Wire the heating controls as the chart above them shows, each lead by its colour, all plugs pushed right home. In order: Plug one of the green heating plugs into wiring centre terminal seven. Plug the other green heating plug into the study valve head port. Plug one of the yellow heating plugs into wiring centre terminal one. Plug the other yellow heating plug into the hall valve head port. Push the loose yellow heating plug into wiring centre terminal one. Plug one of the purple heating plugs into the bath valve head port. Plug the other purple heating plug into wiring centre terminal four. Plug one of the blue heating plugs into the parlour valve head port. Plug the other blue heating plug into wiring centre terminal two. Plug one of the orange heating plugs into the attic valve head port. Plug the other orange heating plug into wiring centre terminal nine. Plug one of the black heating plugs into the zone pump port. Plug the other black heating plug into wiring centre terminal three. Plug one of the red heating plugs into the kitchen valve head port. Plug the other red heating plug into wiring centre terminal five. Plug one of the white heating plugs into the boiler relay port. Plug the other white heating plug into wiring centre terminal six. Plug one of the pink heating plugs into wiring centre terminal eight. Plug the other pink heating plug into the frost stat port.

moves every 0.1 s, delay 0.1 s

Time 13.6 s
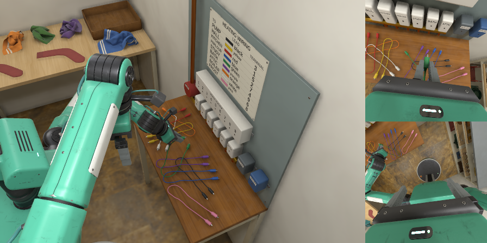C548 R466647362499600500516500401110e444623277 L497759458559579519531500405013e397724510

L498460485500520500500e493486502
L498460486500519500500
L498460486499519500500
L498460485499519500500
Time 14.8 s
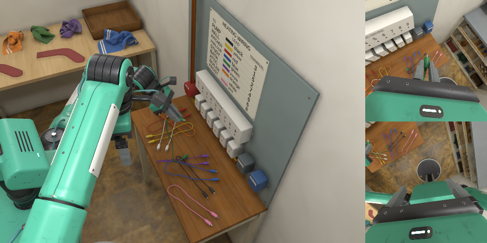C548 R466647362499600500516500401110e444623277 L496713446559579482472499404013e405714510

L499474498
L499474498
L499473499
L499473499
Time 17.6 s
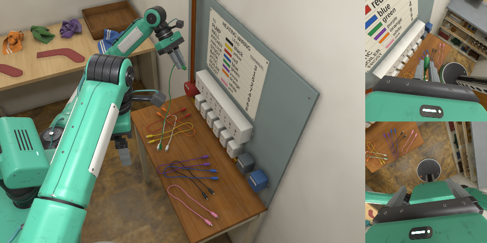C548 R466647362499600500516500401110e445622276 L499690494547579460436500423013e406711509

hold
hold
L500501497
L505510487
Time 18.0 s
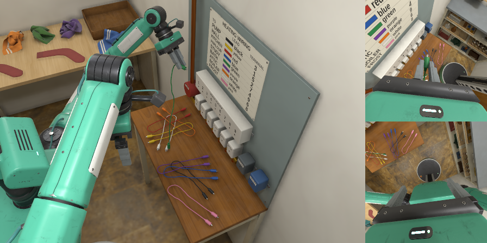C548 R466647362499600500516500401110e444622276 L499690494547579460436500423013e406711509

L511521476
L516530467
L518534463501501499500
L519535461e503509500
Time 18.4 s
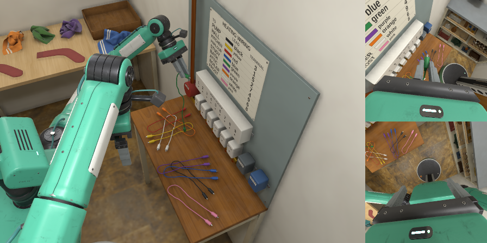C548 R466647362499600500516500401110e444622276 L503698486547579460436500423013e406713510

L518535462500500500500e505508499
L518535462
L517537465
L512538479500497499500
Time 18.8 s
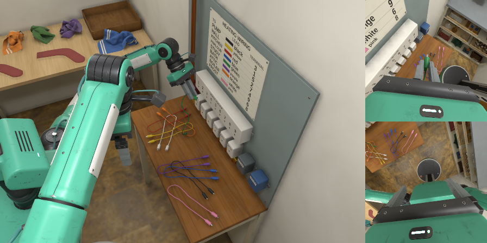C548 R466647362499600500516500401110e444623276 L512715468547579461435500424013e409719509

L506537493500493499500
L503531501500487500500
L504526503500483500500
L506522501500481500500
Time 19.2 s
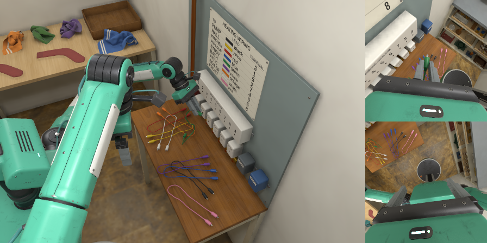C548 R466647362499600500516500401110e444623277 L516729465551579465443500418013e406721509

L507522500500481500500
L508522499500481499500
L508522500500480499500
L507521499500480500500
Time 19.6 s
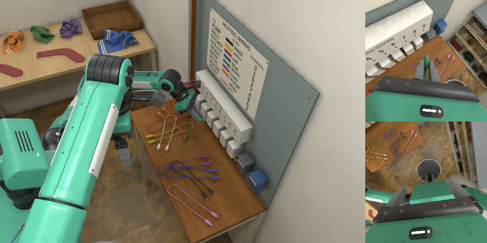C548 R466647362499600500516500401110e444623276 L519740466560578482471500404013e404724509

L507520499500481500500
L507521499500481500500e512504497
L508521500501481500500
L510517501501481500500
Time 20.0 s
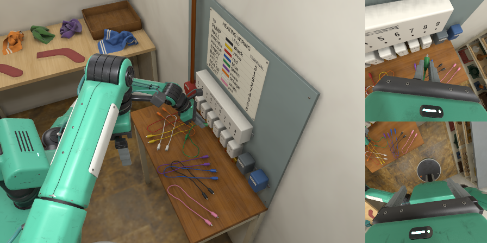C548 R466647362499600500516500401110e444623277 L522748466562578497495499400013e407725509

L512515503500481500500
L516509505500481500500
L518504507500481500500
L518501507501483500500
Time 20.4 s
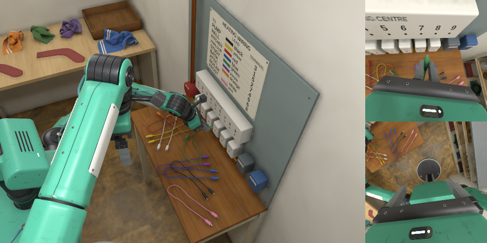C548 R466647362499600500516500401110e444623277 L529755468560579516526499403013e419729505

L515500506501486500500
L508499503501492499500
L502498501500497499500
hold
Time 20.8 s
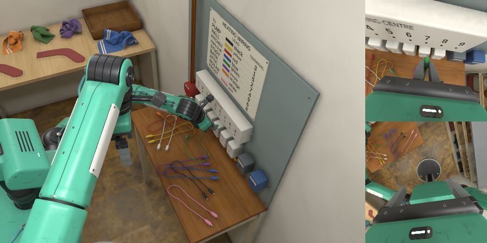C548 R466647362499600500516500401110e444623277 L534756471557578526541500409013e425731503

hold
L499499498
hold
hold
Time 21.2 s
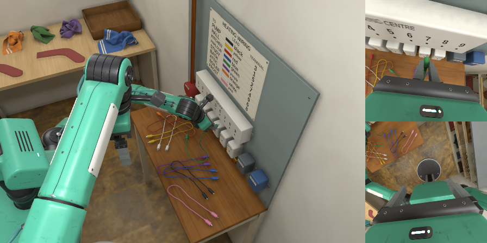C548 R466647362499600500516500401110e444623277 L534756471557578525541499409013e425731503

hold
hold
hold
L504497504
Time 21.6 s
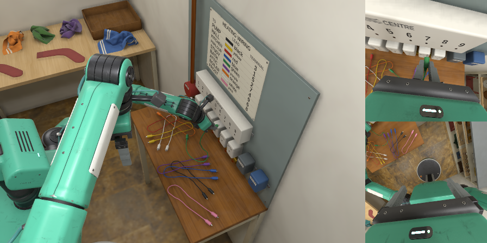C548 R466647362499600500516500401110e444623277 L534756471557578525541499409013e425731503

L509496509
L511496510
L511497508
L509498506
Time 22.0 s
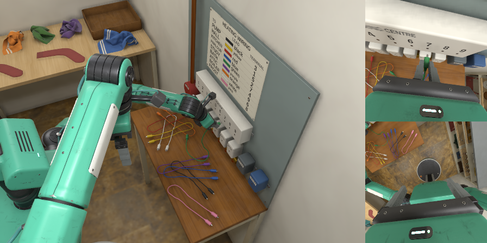C548 R466647362499600500516500401110e444623277 L538755474557578525541499409013e426731502

L508498504
L507498503
L507498503
L508498504
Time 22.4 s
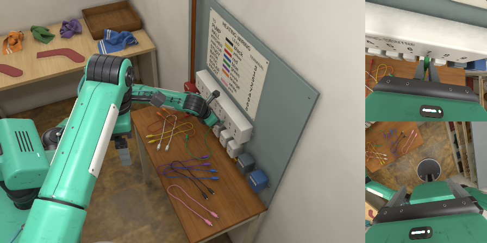C548 R466647362499600500516500401110e444623277 L541755476556579525541499409013e429731501

L510499504
L509500504502499496500
L506501503503499494500
L505501503
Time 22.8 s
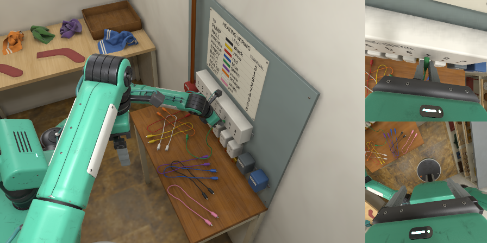C548 R465647361499600500516500401110e444623277 L543755477557578526542500409013e429732500

hold
hold
L503500502501500499500
L501500501500500501500
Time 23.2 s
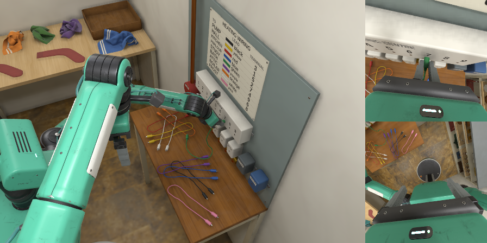C548 R466647362499600500516500401110e445623277 L543755477559577527542500409013e429732501

L499499500499500502500
L497499499499500503500
hold
L497499498
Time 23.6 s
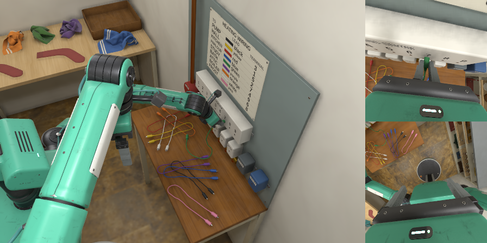C548 R466647362499600500516500401110e444623277 L543755477556579525541500409013e429731501

hold
hold
L498499499
L499499500500500501517
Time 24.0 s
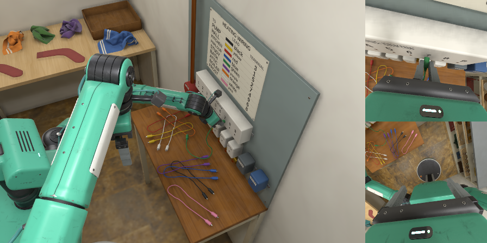C548 R466647362499600500516500401110e444623277 L543755477556579525541500409013e429731501

hold
hold
hold
L500499498
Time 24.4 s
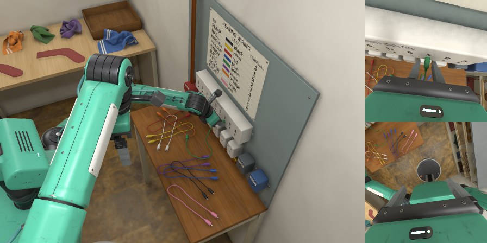C548 R466647362499600500516500401110e444623277 L543755477556579525541500409030e429731500

hold
hold
hold
L485492495500498500500e493495504
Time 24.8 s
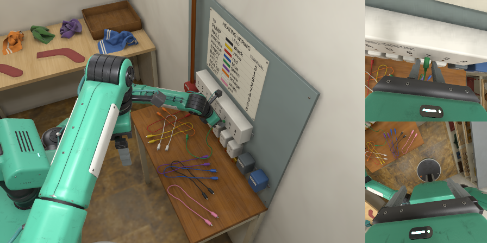C548 R466647362499600500516500401110e444623277 L543755477556579525541500409030e430731500

L471488492500496500500e485493508
L466495498500491499500e483496508
L468509508500485500500
L472519515500481500500
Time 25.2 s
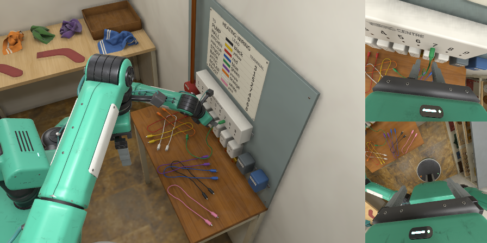C548 R466647362499600500516500401110e444623276 L532753476554579530550500413030e425729503

L475521518500481500500
L476522518500481500500
L476521519500480500500
L476521518501480500500
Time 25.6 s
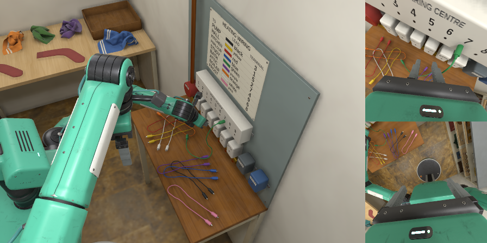C548 R466647362499600500516500401110e444623277 L521764485541579545574499433030e418732505

L476521518501481500500
L476522518500481500500
L476522519500480500500
L476521518500481500500e494503501
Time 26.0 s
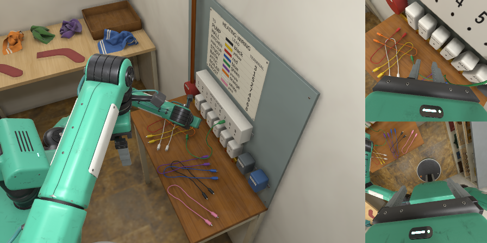C548 R466647362499600500516500401110e444623276 L511773493527579555590499456030e414734506

L476523518501481500500e494503501
L479529518501482500500
L483536516500484500500
L489542513500488501500
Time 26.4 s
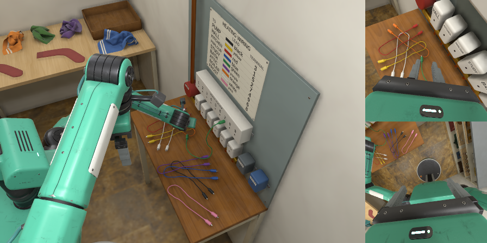C548 R466647362499600500516500401110e444623276 L504784500514579560598499478030e412736506

L495544509500492500500
L501545505500496500500
L504544503e509515493
L505539502
